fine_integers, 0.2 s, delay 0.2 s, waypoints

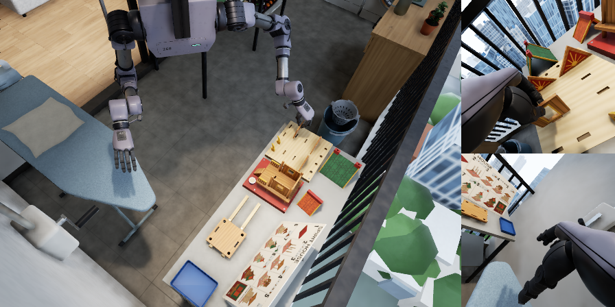R 418 -301 260, 39 -10 -91, 92 9 39, 96, tips 15 -12 123, 26 105 124, 5 106 125, -16 106 122, -40 102 103. L 296 570 104, 0 0 -100, -77 -64 0, 0, tips 14 -39 124, 21 -54 126, 5 -54 125, -11 -40 61, -27 -38 56. Base. Camera 1121 -120 1381, -49 18 -85, 26 97 6
41820,-30070,26001,18840,20194,2823,9600,1503,-1208,12305,2592,10546,12442,500,10637,12531,-1611,10623,12172,-3973,10206,10317,29610,56951,10405,-28434,13295,-15,0,1450,-3933,12371,2105,-5437,12570,500,-5410,12500,-1140,-4008,6143,-2716,-3788,5626,0,0,0

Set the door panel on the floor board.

41832,-30106,25992,18802,20309,2803,9600,1499,-1201,12307,2592,10539,12445,500,10631,12533,-1610,10615,12175,-3972,10200,10320,33010,51254,15061,-28397,13436,8,0,1877,-6812,10953,2002,-3696,11841,500,-4007,11708,-1142,-4092,5703,-2719,-3889,5291,-4,-13,-2
